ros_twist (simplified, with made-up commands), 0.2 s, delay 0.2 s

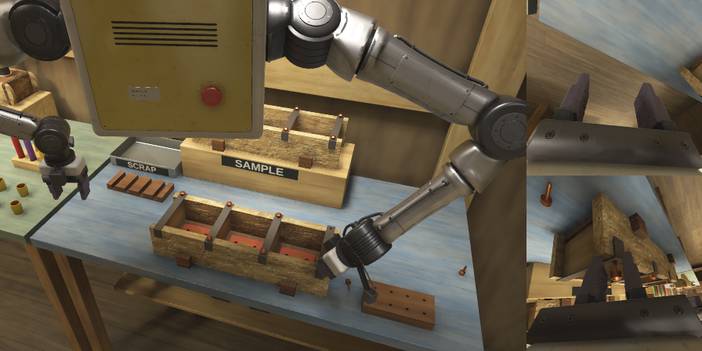R -54 -311 127, 37 34 -86, -67 74 0, 23. L 130 344 190, 0 0 -100, 0 -100 0, 61. Base. Camera -714 -141 888, 80 -2 -60, 0 -100 2

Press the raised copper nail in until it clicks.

right_twist: {linear: {x: -0.001, y: 0.000, z: 0.044}, angular: {x: 0.00, y: 0.00, z: 0.00}}
right_gripper: {position: 0.024}
left_twist: {linear: {x: 0.000, y: 0.000, z: 0.000}, angular: {x: 0.00, y: 0.00, z: 0.00}}
left_gripper: {position: 0.061}
cmd_vel: {linear: {x: 0.000, y: 0.000}, angular: {z: 0.00}}
